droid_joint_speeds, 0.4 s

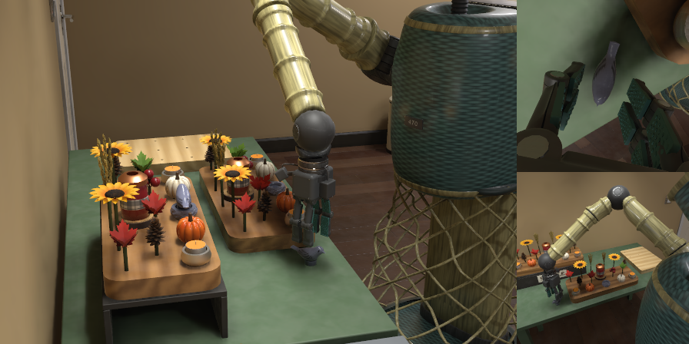R joints 123 4 48 98 -54 -53 147, 684 132 80, 0 0 -100, -98 -21 1, 52. Torso joints 555. Camera 1636 1154 746, -58 -73 -35, -79 62 0

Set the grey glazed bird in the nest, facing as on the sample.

[-0.04, 0.00, -0.01, 0.00, -0.04, 0.02, 0.00, 0.54, -0.002]
